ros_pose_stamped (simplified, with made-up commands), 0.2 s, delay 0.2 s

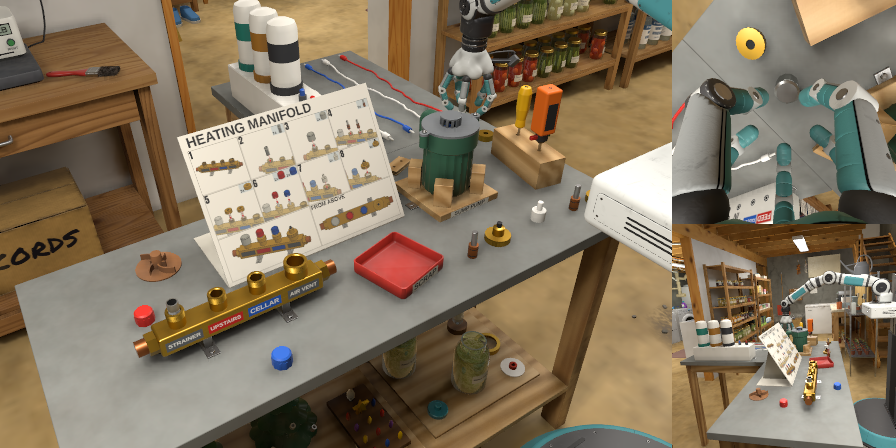R 775 -124 121, 4 -1 -100, 0 100 -1, 60, tips 0 -38 146, 36 -12 147, 23 31 147, -23 31 146, -36 -12 146. Base. Camera -260 860 783, 70 -40 -59, -52 -85 -4
pose: {position: {x: 0.7745, y: -0.1237, z: 0.1211}, orientation: {x: -0.002, y: 1.000, z: -0.004, w: 0.022}}
gripper: {position: 0.0604}
thumb: {thumb_x: 0.0000, thumb_y: -0.0381, thumb_z: 0.1465}
index: {index_x: 0.0360, index_y: -0.0118, index_z: 0.1465}
middle: {middle_x: 0.0226, middle_y: 0.0308, middle_z: 0.1466}
ring: {ring_x: -0.0225, ring_y: 0.0310, ring_z: 0.1464}
little: {little_x: -0.0358, little_y: -0.0118, little_z: 0.1461}
base: {forward: 0.0000, left: 0.0000, turn_left: 0.000}

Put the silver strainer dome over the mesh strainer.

pose: {position: {x: 0.7749, y: -0.1241, z: 0.0930}, orientation: {x: -0.018, y: 1.000, z: -0.001, w: 0.003}}
gripper: {position: 0.0603}
thumb: {thumb_x: 0.0000, thumb_y: -0.0376, thumb_z: 0.1464}
index: {index_x: 0.0354, index_y: -0.0114, index_z: 0.1465}
middle: {middle_x: 0.0221, middle_y: 0.0304, middle_z: 0.1466}
ring: {ring_x: -0.0224, ring_y: 0.0305, ring_z: 0.1464}
little: {little_x: -0.0355, little_y: -0.0115, little_z: 0.1460}
